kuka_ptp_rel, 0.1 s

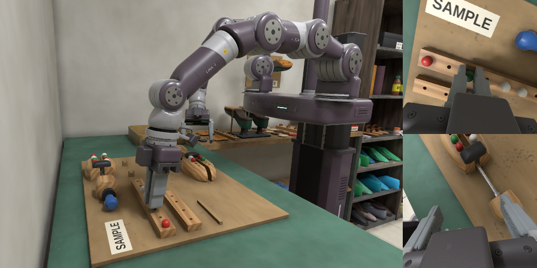R joints 19 -1 85 82 77 41 -157, 364 -140 87, 24 59 -77, 92 -39 -1, 94. L joints 4 71 8 50 -1 43 7, 638 230 50, 14 3 -99, 17 -99 0, 15. Torso joints 786. Base. Camera 778 733 298, -43 -88 -19, -90 44 3

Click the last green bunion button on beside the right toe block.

L: PTP_REL {A1 -1.75, A2 -4.92, A3 2.30, A4 5.11, A5 -1.11, A6 -1.91, A7 8.46}
L: GRIP(0.3)
